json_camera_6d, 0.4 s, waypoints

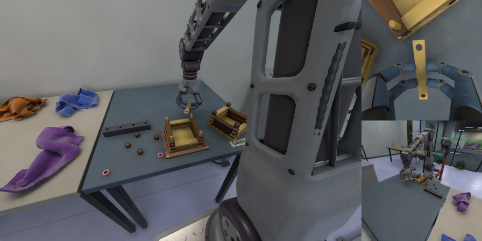R 38 -64 599, 0 78 63, -96 -18 22, 15, tips 18 -17 130, 18 14 130, -18 16 130, -18 -15 130. Base. Head -20 39. Camera 375, 0 -78 -63
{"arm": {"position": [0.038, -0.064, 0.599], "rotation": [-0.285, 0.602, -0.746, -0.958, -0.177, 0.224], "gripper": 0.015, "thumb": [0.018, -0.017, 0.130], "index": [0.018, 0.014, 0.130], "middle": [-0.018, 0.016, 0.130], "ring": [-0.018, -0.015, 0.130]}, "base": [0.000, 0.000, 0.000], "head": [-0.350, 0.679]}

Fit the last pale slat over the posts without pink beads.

{"arm": {"position": [0.016, -0.060, 0.557], "rotation": [-0.657, 0.474, -0.586, -0.754, -0.415, 0.509], "gripper": 0.000, "thumb": [0.018, -0.012, 0.127], "index": [0.018, 0.006, 0.126], "middle": [-0.018, 0.006, 0.125], "ring": [-0.018, -0.005, 0.126]}, "base": [0.000, 0.000, 0.000], "head": [-0.349, 0.679]}
